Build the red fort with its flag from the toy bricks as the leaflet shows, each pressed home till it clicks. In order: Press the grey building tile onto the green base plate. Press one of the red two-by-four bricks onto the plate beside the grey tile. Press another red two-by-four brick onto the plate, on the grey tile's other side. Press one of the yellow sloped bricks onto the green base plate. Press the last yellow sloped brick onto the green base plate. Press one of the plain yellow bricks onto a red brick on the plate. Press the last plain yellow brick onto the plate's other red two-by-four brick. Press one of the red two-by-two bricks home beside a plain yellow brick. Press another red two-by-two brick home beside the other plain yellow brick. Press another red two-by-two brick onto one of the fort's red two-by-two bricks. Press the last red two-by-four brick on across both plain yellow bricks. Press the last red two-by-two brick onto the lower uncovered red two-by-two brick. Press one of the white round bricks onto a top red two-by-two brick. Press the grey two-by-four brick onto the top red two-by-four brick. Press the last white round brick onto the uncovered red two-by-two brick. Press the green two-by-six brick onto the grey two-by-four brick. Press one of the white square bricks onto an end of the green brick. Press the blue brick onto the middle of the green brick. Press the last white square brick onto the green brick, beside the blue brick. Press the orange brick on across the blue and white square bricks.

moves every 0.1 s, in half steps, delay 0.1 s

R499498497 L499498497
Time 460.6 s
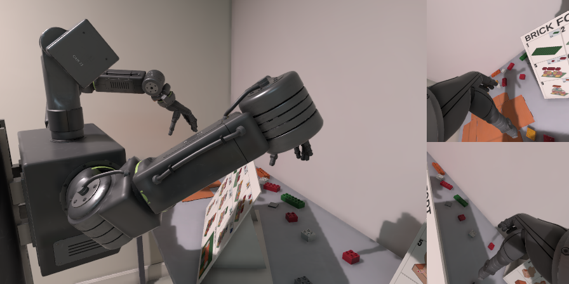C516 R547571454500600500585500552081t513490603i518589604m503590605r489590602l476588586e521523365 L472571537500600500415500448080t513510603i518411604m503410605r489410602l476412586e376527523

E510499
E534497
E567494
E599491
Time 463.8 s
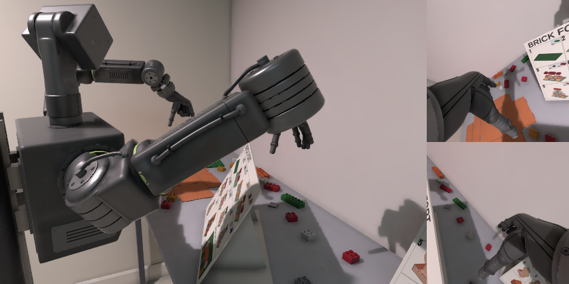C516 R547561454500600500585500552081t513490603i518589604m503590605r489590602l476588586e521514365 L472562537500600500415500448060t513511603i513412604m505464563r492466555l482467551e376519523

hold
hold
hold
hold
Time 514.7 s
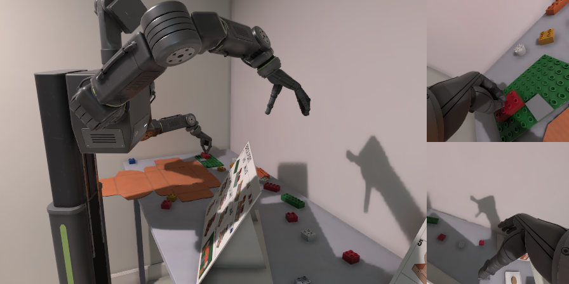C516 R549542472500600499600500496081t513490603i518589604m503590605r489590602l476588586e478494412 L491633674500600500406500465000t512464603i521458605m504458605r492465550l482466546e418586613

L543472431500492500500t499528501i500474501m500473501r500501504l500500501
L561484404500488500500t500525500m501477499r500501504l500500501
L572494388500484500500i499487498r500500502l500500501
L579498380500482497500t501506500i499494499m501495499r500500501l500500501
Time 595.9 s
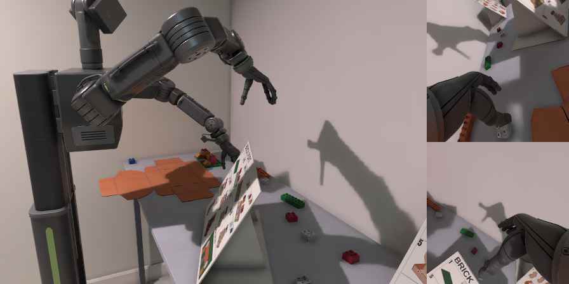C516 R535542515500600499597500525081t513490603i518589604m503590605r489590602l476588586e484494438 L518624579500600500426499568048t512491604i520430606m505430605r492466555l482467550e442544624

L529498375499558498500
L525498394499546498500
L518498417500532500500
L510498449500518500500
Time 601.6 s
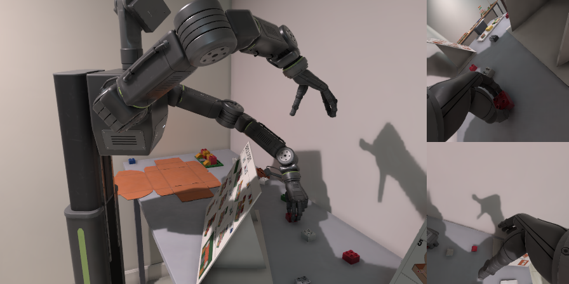C516 R564542465500600500600500496081t513490603i518589604m503590605r489590602l476588586e494494406 L567639505500600500484500599031t513483604i520440606m505440605r492466555l482467550e515562571

Lt500501500i500501500m500501500
Lt501494499i500503499m500502499l500500499
Lt501487497i499505498m500504498r500500498l500500498
L497484500t501483497i499507498m500506498l501500498
L497456500i499507498r500500497l501500498e509468511
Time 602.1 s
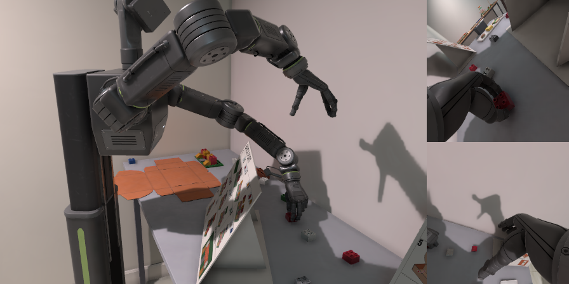C516 R564542465500600500600500496081t513490603i518589604m503590605r489590602l476588586e494494406 L567639505500600500484500599027t513482604i520442605m505442605r492466554l482467549e515562571

L497434500t501485497i499509498m500507498l501499498
L497424500r500500498
L496438502r500500498l500500498
L497460500
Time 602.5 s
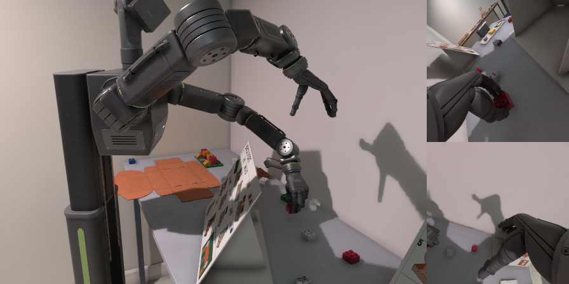C516 R564542465500600500600500496081t513490603i518589604m503590605r489590602l476588586e494494406 L567630505501600500483500599027t512482604i520443605m506442605r492466552l482466547e516556575

L499480502502500501500m499507498r500500498l500500498
hold
Lr500500498l500499498
hold
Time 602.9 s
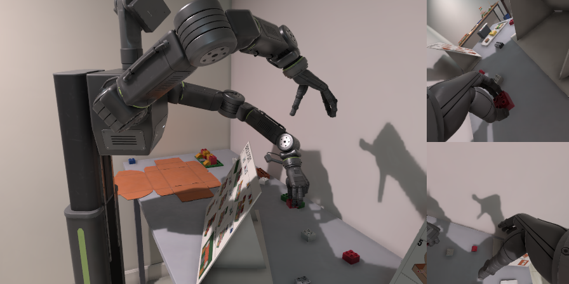C516 R564542465500600500600500496081t513490603i518589604m503590605r489590602l476588586e494494406 L567626505500600500484500599027t512482604i520443605m505442605r492466550l482466545e516553576

hold
L494498498r500499499l500499499
L491498489
L484496479e501508493
L477492465e501512490
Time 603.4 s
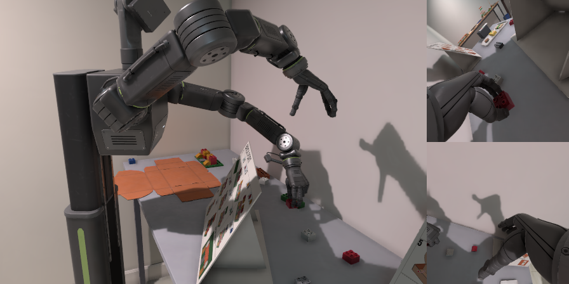C516 R564542465500600500600500496081t513490603i518589604m503590605r489590602l476588586e494494406 L566626504500600500483500599027t512482604i520443605m505442605r492466548l482465543e516553576

L469486453r500499499e499520489
L466480445500498500500e496522489
L464470443498494499500e493534489
L469462450498488499500e488540495
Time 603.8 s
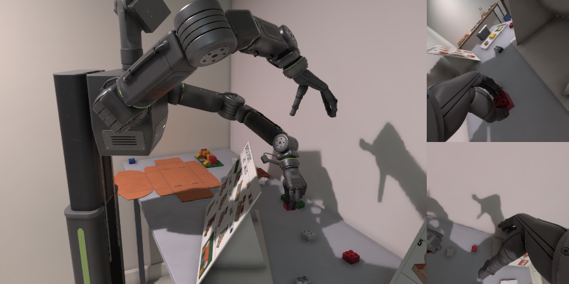C516 R564542465500600500600500496081t513490603i518589604m503590605r489590602l476588586e494494406 L562624496500600501483499599027t512482604i520443605m505442605r492465547l482465543e516555575

L480454467498482499500e480552502
L494452495500474500500e471564509
L509456529500466500500e459574520
L521466568500458500500e444582531
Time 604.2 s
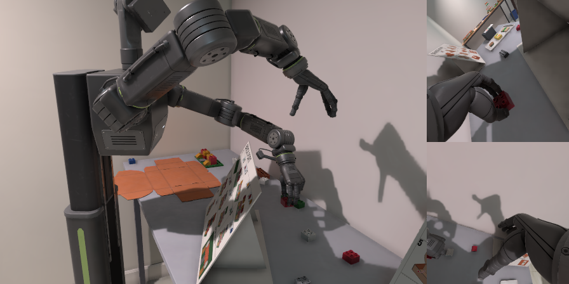C516 R564542465500600500600500496081t513490603i518589604m503590605r489590602l476588586e494494406 L559617491500600500473500596027t512482604i520443605m505442605r492465547l482465543e514562575

L527480607500452500500e430586542
L527496644500444500500e413588549
L522512677500438500500e396588554
L512528702500434500500e382584555
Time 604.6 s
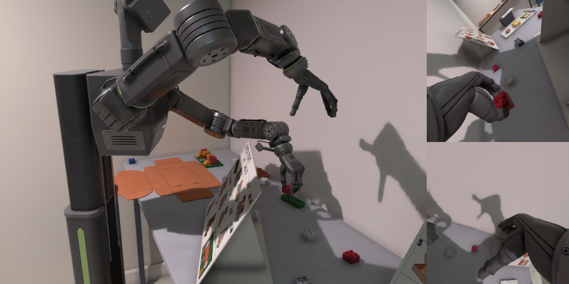C516 R564542465500600500600500496081t513490603i518589604m503590605r489590602l476588586e494494406 L563614508500600499448500585027t512482604i520443605m505442605r492465547l482465543e503576581

L495540722503432500500e369578554
L476548735503432500500e361568549
L455552740503432500500e353558543
L437550740503434500500e351546533
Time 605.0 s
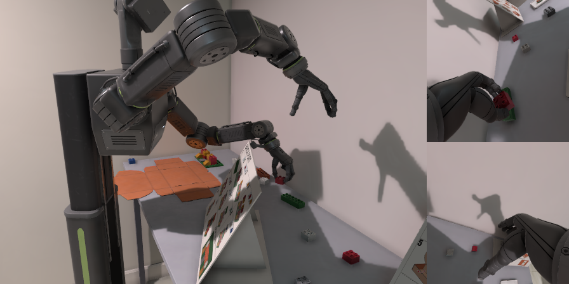C516 R564542465500600500600500496081t513490603i518589604m503590605r489590602l476588586e494494406 L563620544500600498420501560027t512482604i520443605m505442605r492465547l482465543e483589590

L418546738503436500500e353536521
L403538730504440501500e358526513
L388530723504442501500e367518505
L378520714504444501500e377510500
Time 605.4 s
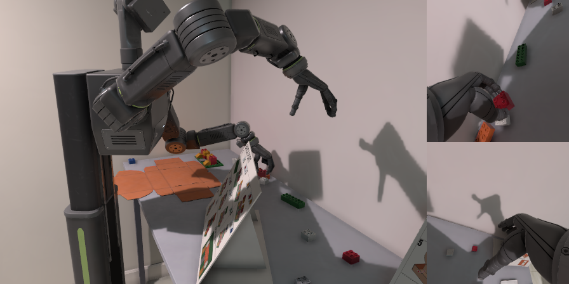C516 R564542465500600500600500496081t513490603i518589604m503590605r489590602l476588586e494494406 L550627582500600498404501528027t512482604i520443605m505442605r492465547l482465543e458596595

L370508702504446501500e388502496
L365498689502450501500e399496495
L363488672502454501500e410490494
L366480654502458501500e422488496
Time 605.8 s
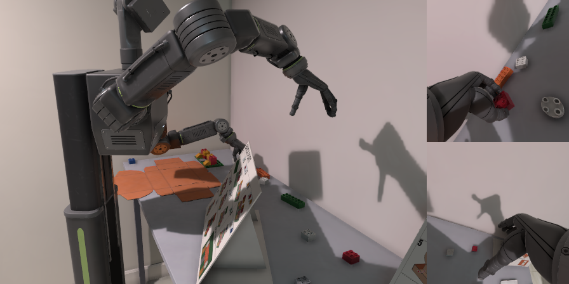C516 R564542465500600500600500496081t513490603i518589604m503590605r489590602l476588586e494494406 L530628615500600499400500498027t512482604i520443605m505442605r492465547l482465543e439597595

L373472636502462501500e433484498
L384468617502466501500
L400468596502472501500
L417470576503476500500
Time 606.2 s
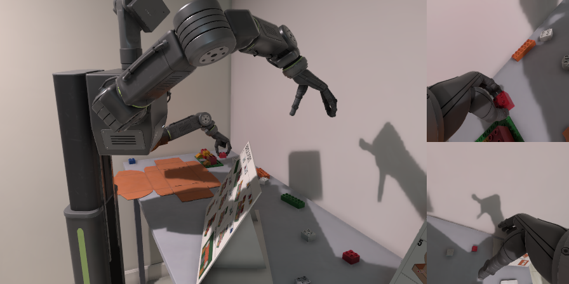C516 R564542465500600500600500496081t513490603i518589604m503590605r489590602l476588586e494494406 L509624638500600499403500476027t512482604i520443605m505442605r492465547l482465543e427595595

L435474555503482500500
L455480535500488500500
L474488518500494500500
hold
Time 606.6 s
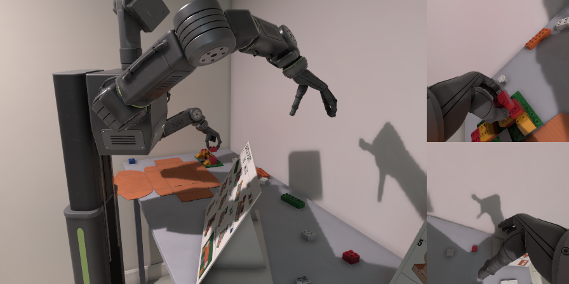C516 R564542465500600500600500496081t513490603i518589604m503590605r489590602l476588586e494494406 L499620647500600500406500466027t512482604i520443605m505442605r492465547l482465543e421592595

hold
L498498499
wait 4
L498498496
hold
hold
hold
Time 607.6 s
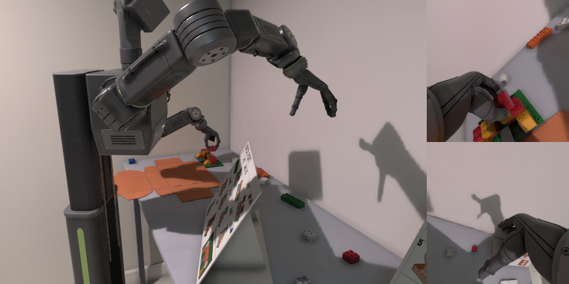C516 R564542465500600500600500496081t513490603i518589604m503590605r489590602l476588586e494494406 L499620648500600500406500466027t512482604i520443605m505442605r492465547l482465543e421592595

L500508497
L500518497e494498500
L497526497e489494504
L497524497e486490504
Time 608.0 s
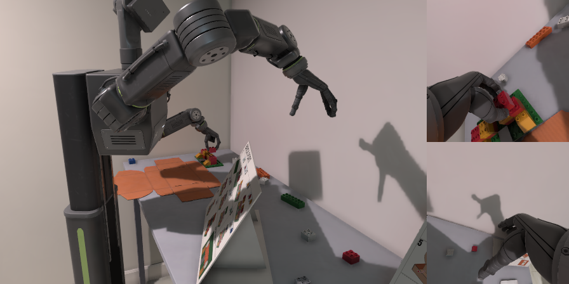C516 R564542465500600500600500496081t513490603i518589604m503590605r489590602l476588586e494494406 L499622647500600500406500466027t512482604i520443605m505442605r492465547l482465543e421592595

L497516497e490492505
L498508499
hold
hold
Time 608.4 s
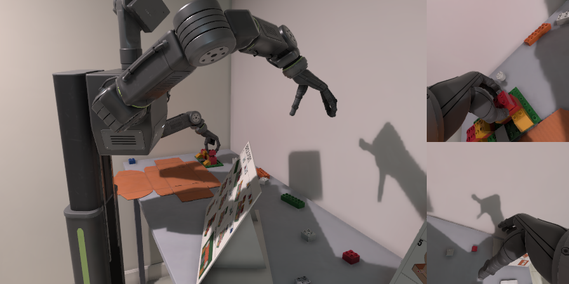C516 R564542465500600500600500496081t513490603i518589604m503590605r489590602l476588586e494494406 L499625647500600500406500466027t512482604i520443605m505442605r492465547l482465543e419591595

hold
L501502498502498501500
L505506497503498503500
L505508497
L503508497
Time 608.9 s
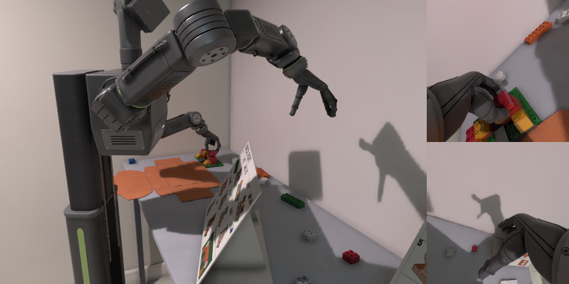C516 R564542465500600500600500496081t513490603i518589604m503590605r489590602l476588586e494494406 L499626647499600501406499465027t512482604i520443605m505442605r492465547l482465543e419591595

L498506499
L497506497
L497504497
L497504497
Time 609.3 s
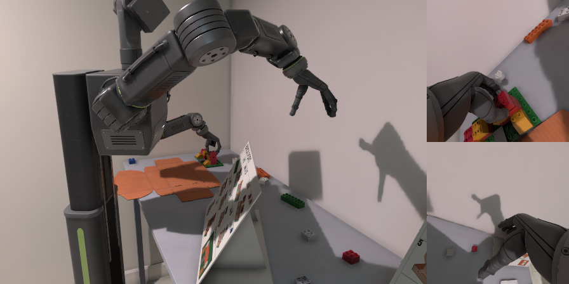C516 R564542465500600500600500496081t513490603i518589604m503590605r489590602l476588586e494494406 L500627647499600501406499465027t512482604i520443605m505442605r492465547l482465543e419591595

hold
L498502499
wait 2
L498504499t502481495i499510498m500509497r499499500
L498506499t504469488i498516495m500515494
L498510499t505461482i498520493m499518492
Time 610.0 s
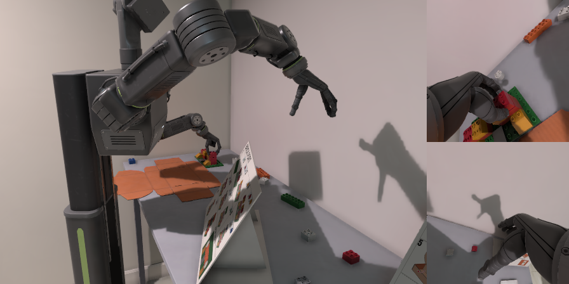C516 R564542465500600500600500496081t513490603i518589604m503590605r489590602l476588586e494494406 L500627647499600501406499465026t512482604i520443605m505442605r492465547l482465543e420591595

L498512499
L498516499t505461481i498522492m499520491
L497520500i497522492
hold
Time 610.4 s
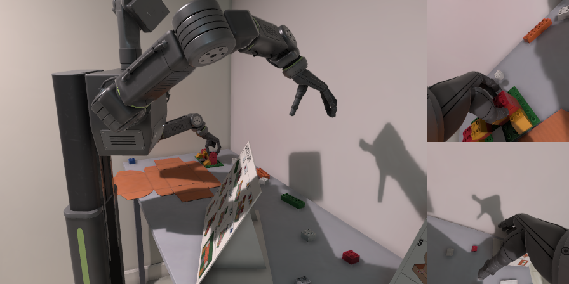C516 R564542465500600500600500496081t513490603i518589604m503590605r489590602l476588586e494494406 L499628647499600501406499465025t512481604i521443606m505443605r491464547l482465543e420592595

hold
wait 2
L497508500t504469488i498516495m497515494
L497502500t501489498i499506499m499505499
L497500500t500501500i500499500m501500500
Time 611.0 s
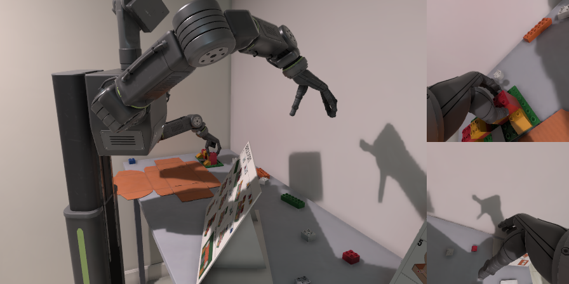C516 R564542465500600500600500496081t513490603i518589604m503590605r489590602l476588586e494494406 L500628647499600501406500465025t513481604i520443605m507443605r491464547l482465543e420592595

L497498500t500501500i500499500m501499500
Lt500501500i500498500m501498500
L497492497t500501500i500498500m500498500
L499470489t500505500i500494500m500494500r500501501l500501501
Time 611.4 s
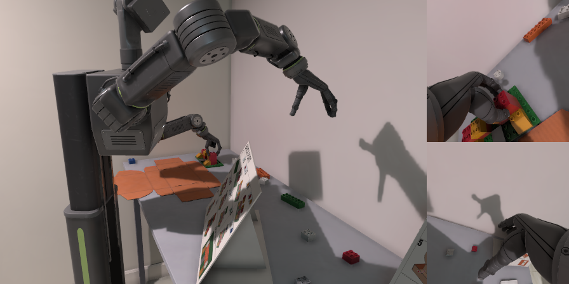C516 R564542465500600500600500496081t513490603i518589604m503590605r489590602l476588586e494494406 L500628647499600501406499465030t513484604i521441606m508441605r491464547l482465543e420592595

L502450476500502500500t500509500i499490500m499489500r500501504l500500502e483480514
L508448438500506500500t500508500i499490500m498490500r500501503l500501503e469476508
L512462400500512500500t500504500i500494500m498494500r501502503l501502505e464486493
L514484370498514499500m498499500r500501504
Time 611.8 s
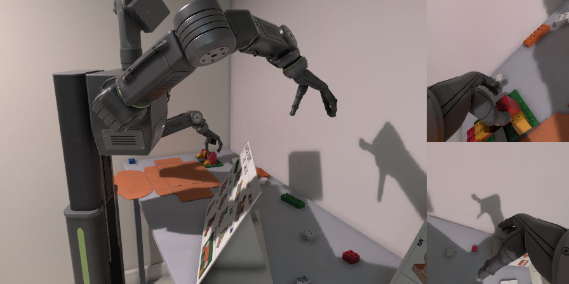C516 R564542465500600499600500496081t513490603i518589604m503590605r489590602l476588586e494494406 L500623644499600501406499466046t513491604i520432606m507431605r491465550l481465545e417589596

L516498356498516499500l500500502
L518506352498516499500l500500501e476508469
L520508351498518499500r500500502l500500501e479500482
L520510351497518500500l501501502e487504481
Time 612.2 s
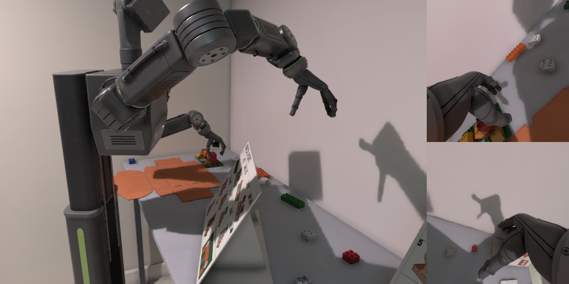C516 R564542465500600500600500496081t513490603i518589604m503590605r489590602l476588586e494494406 L503621622499600502404499474049t513492604i520430606m505430605r491466554l482466548e412590591

L518510350497518500500e496516473
L518510350498518499500
L520508351498518499500
L520508351498518499500
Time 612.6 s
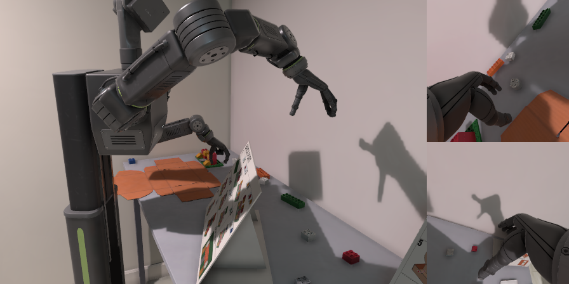C516 R564542465500600499600500496081t513490603i518589604m503590605r489590602l476588586e494494406 L506623598499600502401499483049t513492604i520430606m505430605r492466555l482467550e411592587

L520508351497516500500
L520510351497516497500
L518508352497518497500
L518508355498518499500
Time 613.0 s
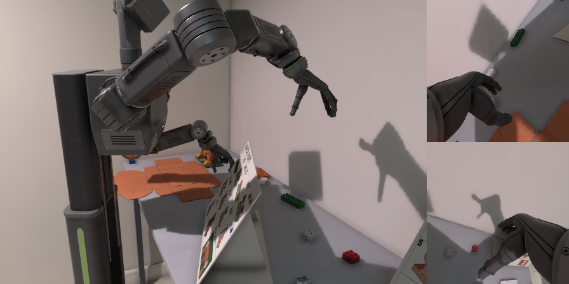C516 R564542465500600500600500496081t513490603i518589604m503590605r489590602l476588586e494494406 L510625574499600501400499492049t513492604i520430606m505430605r492466555l482467550e414598580

L518508362498516499500
L516506382498514499500
L511504407e531522466
L505502441497506500500e523512485
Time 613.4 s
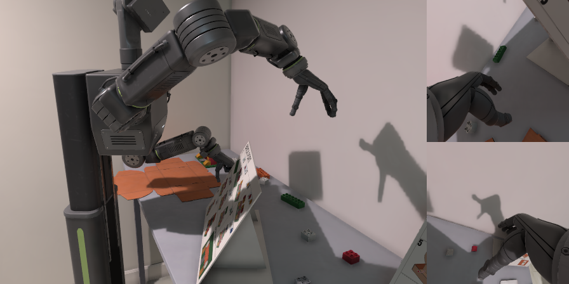C516 R564542465500600500600500496081t513490603i518589604m503590605r489590602l476588586e494494406 L513626552500600501400500501049t513492604i520430606m505430605r492466555l482467550e420604570

hold
hold
hold
hold
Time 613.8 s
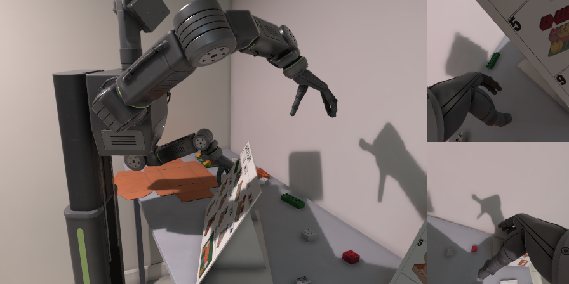C516 R564542465500600500600500496081t513490603i518589604m503590605r489590602l476588586e494494406 L514626545500600500400500504049t513492604i520430606m505430605r492466555l482467550e423606569

hold
hold
hold
L499500502
hold
L499502502
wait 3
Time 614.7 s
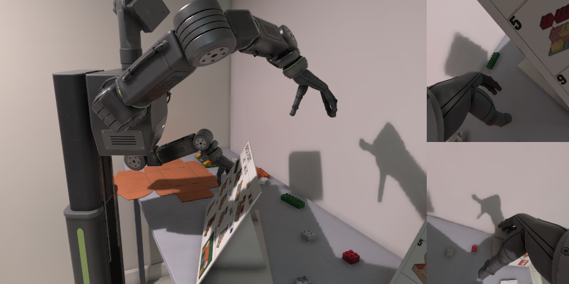C516 R564542465500600500600500496081t513490603i518589604m503590605r489590602l476588586e494494406 L514627545500600500400500504049t513492604i520430606m505430605r492466555l482467550e423605569

hold
Rr500499500
Ri501500500m501500500r500483501l501493503
Ri502500500r501456489l503469505
Rm502500500r502446464l506449489
Rr502462455l505453465
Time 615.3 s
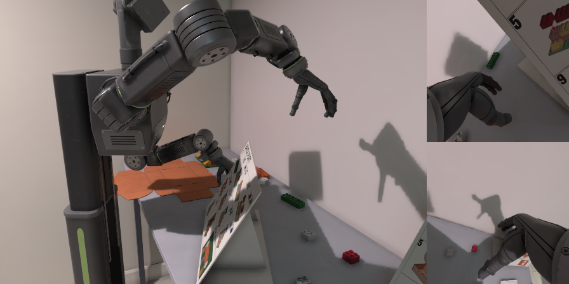C516 R564542465500600500600500496081t513490603i519589604m504590605r490560599l478569591e494494406 L514627545500600500400500504049t513492604i520430606m505430605r492466555l482467550e423605569

Rr501486464l503475460
Rl501495474
Rr500500496l500501491
Rr500500498
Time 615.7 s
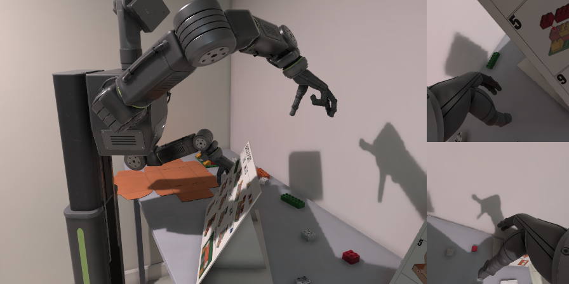C516 R564542465500600500600500496081t513489603i520589604m505590605r491534557l482533552e494494406 L514627545500600500400500504049t513492604i520430606m505430605r492466555l482467550e423605569

R496502505504500501500l500500498
R491508516513500506500l500500499
R484516537529502512500
R475524557547504522500
R467526579566508530500
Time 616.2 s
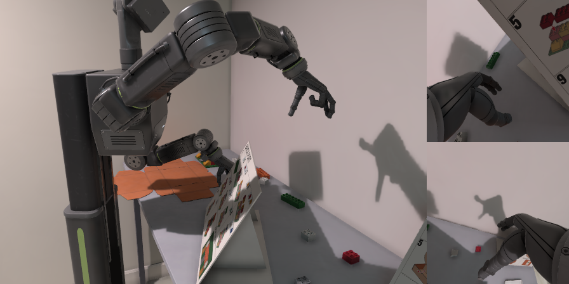C516 R563543468497600506600503496081t513489603i520589604m505590605r491534555l482533550e495495405 L514627545500600500400500504049t513492604i520430606m505430605r492466555l482467550e423605569

R459520594584512540500
R454504603603520551500
R454482603619528564500e518596463 L497498500
R462452591631536578500e512612458
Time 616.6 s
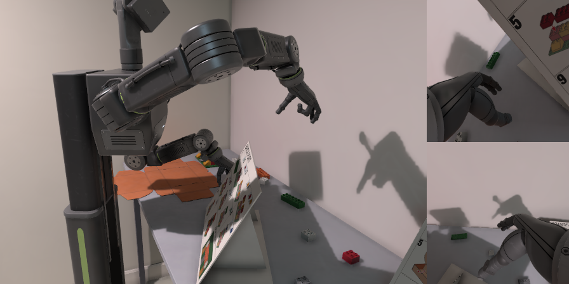C516 R557546483480586547597525496081t513489603i520589604m505590605r491534555l482533550e498504402 L514627545500600500400500504049t513492604i520430606m505430605r492466555l482467550e423605569

R479422564643546591500e504622456
R508398525652556606500e491628453
R540388471658564620500e478630452
R577394410661568632500e462634452
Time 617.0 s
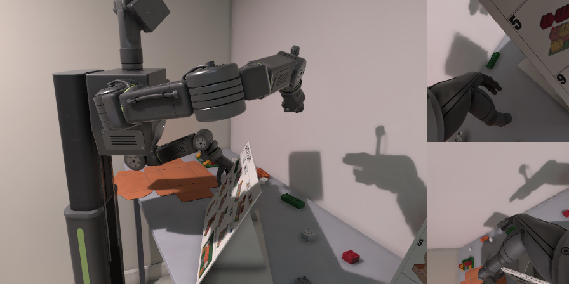C516 R553534498472516595575566511081t513489603i520589604m505590605r491534555l482533550e499522396 L514627545500600500400500504049t513492604i520430606m505430605r492466555l482467550e422605569

R606422346664570643500e444632449 Le503502500
R625466286666574650500e428626449
R627526238668574654500e414616450
R609584206669576653500
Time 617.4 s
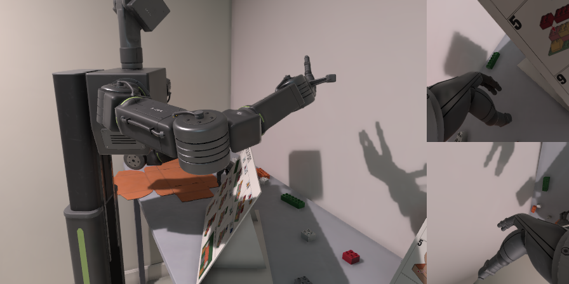C516 R569517478532434568529575560081t513489603i520589604m505590605r491534555l482533550e491542387 L514627545500600500400500504049t513492604i520430606m505430605r492466555l482467550e422605569

R575642196668578649500
R529686207663578645500e386562458
R482710235655578635500e388542462
R440714272646576625500e391528467 L499500502
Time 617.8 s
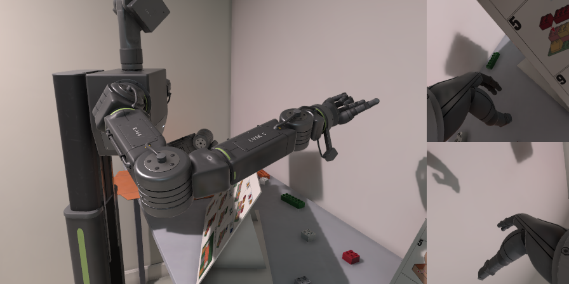C516 R587536428593468483522515596081t513489603i520589604m505590605r491534555l482533550e475556379 L514627545500600500400500504049t513492604i520430606m505430605r492466555l482467550e423605569

R409700314634576612500e401516474
R392676352620574597500e413504478
R383648384603570583500e423496482
R385622410589566571500e431492486
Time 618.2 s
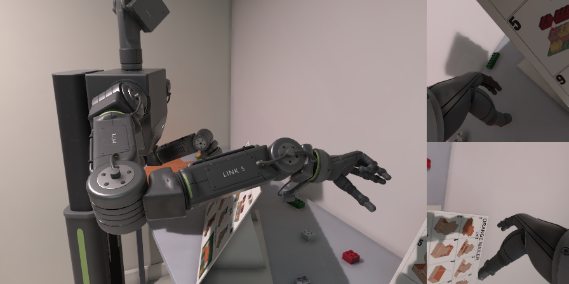C516 R575572393571554456565473572081t513489603i520589604m505590605r491534555l482533550e458559374 L514627545500600500400500504049t513492604i520430606m505430605r492466555l482467550e423605569

R389598426577562561500e441490489
R398576441566558552500e450486491
R407560455556552545500e457484492
R419544465548546539500e465486494
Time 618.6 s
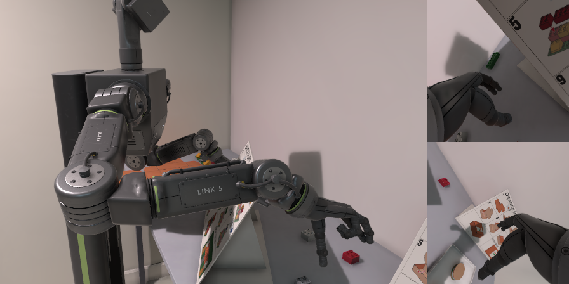C516 R556591380531591473592477531081t513489603i520589604m505590605r491534555l482533550e447557372 L514627545500600500400500504049t513492604i520430606m505430605r492466555l482467550e423605569

R430534474540540534500e471482494
R442524482532534527500e478484495
R452516488525528524500e483486496
R465510494517520517500e490488497
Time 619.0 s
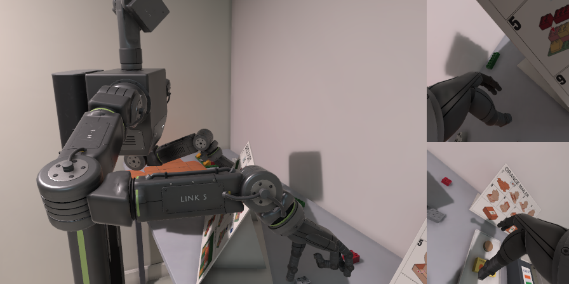C516 R543598375508599492600492504081t513489603i520589604m505590605r491534555l482533550e442555371 L514627545500600500400500504049t513492604i520430606m505430605r492466555l482467550e423605569

R477504496511512512500
hold
hold
hold
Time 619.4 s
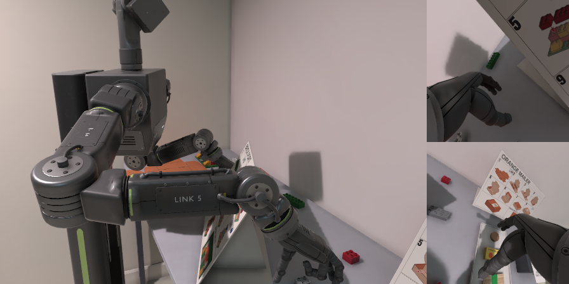C516 R539600374500600500600500495081t513489603i520589604m505590605r491534555l482533550e441553371 L514627545500600500400500504049t513492604i520430606m505430605r492466555l482467550e423606569

R497498503
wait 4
R496496505
hold
hold
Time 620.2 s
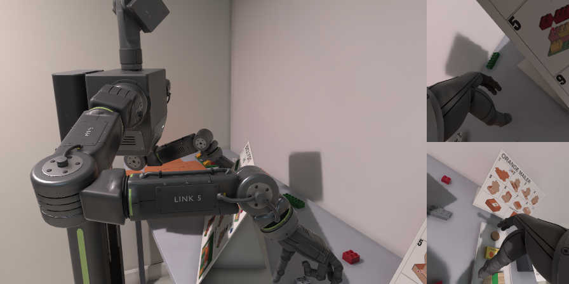C516 R538600374500600500600500495081t513489603i520589604m505590605r491534555l482533550e441553371 L514627545500600500400500504049t513492604i520430606m505430605r492466555l482467550e423606569

hold
hold
R482518508500496500500t500505501i500492501m500494500
R464540511500488500500t500511501i500486501m500489500
R443566517500466500500t500511501i500486501m500488500
